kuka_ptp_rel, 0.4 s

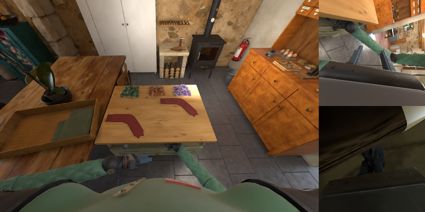R joints -3 15 -32 77 140 -17 62, 619 -22 594, 72 66 -23, -62 75 24, 12. L joints 3 62 -66 134 -133 7 -149, 316 71 892, 25 -90 -35, -48 -43 77, 51. Torso joints 854. Base. Head 0 50. Camera 133 3 1608, 64 0 -77, 0 -100 0

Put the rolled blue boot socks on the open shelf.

R: PTP_REL {A1 0.22, A2 -0.10, A3 0.37, A4 -0.36, A5 -1.93, A6 -0.53, A7 8.59}
R: GRIP(3.0)
L: PTP_REL {A1 0.08, A2 -0.01, A3 -0.12, A4 -0.09, A5 0.04, A6 -0.08, A7 -0.05}
